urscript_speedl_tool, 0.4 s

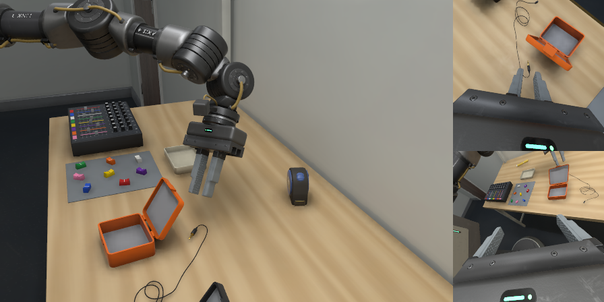R -436 198 455, 39 58 72, 73 28 -62, 110. L -48 396 665, -26 81 -53, -79 14 60, 22. Camera 1276, 0 43 90, 100 1 0

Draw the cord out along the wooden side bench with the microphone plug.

speedl(in_tool([0.000, 0.000, 0.000, 0.00, 0.00, 0.00]), a=5) # right
rq_move(0) # right
speedl(in_tool([-0.002, -0.001, 0.015, 0.00, 0.00, 0.00]), a=5) # left
rq_move(203) # left
